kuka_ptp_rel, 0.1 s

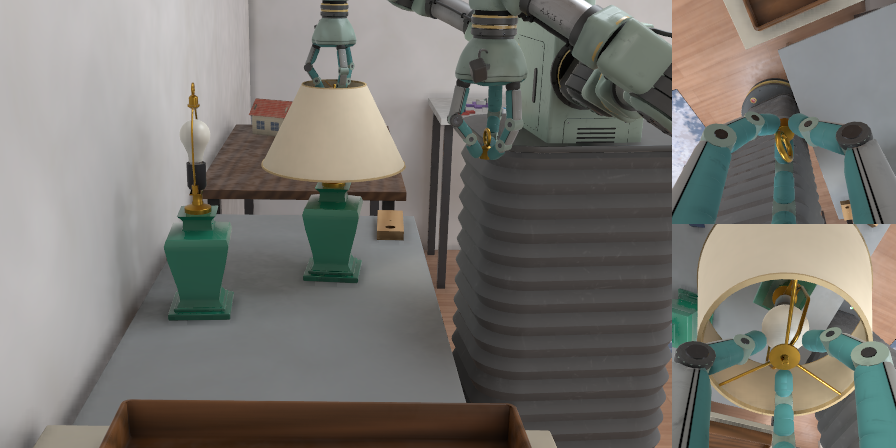R joints 121 54 -104 108 -109 116 26, 445 -290 1150, 0 0 -100, -98 22 0, 38, tips 0 -26 146, 24 13 146, -24 14 146. L joints 120 85 -84 123 -140 163 -24, 289 432 1173, 0 1 -100, 100 8 0, 11, tips 0 13 146, 10 -7 146, -13 -7 146. Torso joints 414. Base. Camera 586 1551 1421, -8 -95 -30, -100 8 1

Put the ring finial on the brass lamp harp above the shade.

R: GRIP(40.2)
L: GRIP(0.2)
